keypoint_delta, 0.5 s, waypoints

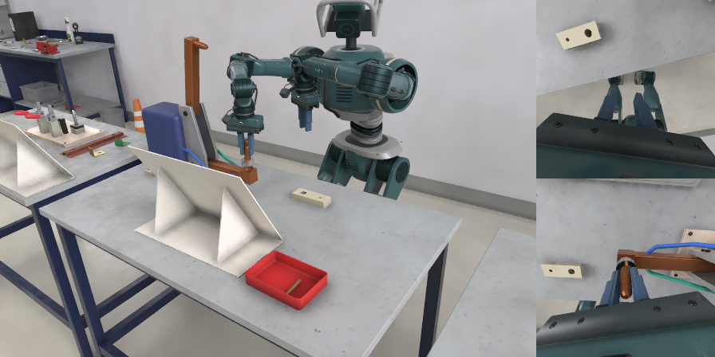R -104 547 1342, -2 100 1, -93 -2 36, 19. L 95 509 1445, 0 100 1, -41 -1 91, 30. Base. Camera 710, -3 44 90, 100 6 0

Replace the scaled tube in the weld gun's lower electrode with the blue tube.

R498510500486499506519500493 L501500500498500500499500500 B500500500
